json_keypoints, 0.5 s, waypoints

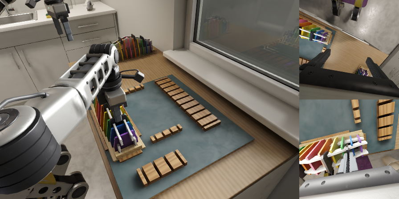R 357 -321 131, 0 0 -100, -22 -98 0, 5. L 390 104 294, 0 0 -100, 0 100 0, 110. Base. Camera 179 -728 528, 48 63 -61, 77 -64 -5
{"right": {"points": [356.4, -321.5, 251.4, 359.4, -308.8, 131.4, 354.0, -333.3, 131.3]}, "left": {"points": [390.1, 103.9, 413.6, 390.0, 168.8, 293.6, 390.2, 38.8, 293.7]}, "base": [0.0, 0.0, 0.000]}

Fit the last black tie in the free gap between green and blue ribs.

{"right": {"points": [356.8, -321.9, 248.4, 360.6, -303.6, 128.5, 352.9, -338.7, 128.3]}, "left": {"points": [390.7, 103.6, 413.6, 390.5, 168.6, 293.6, 390.7, 38.6, 293.7]}, "base": [0.0, -0.1, 0.000]}
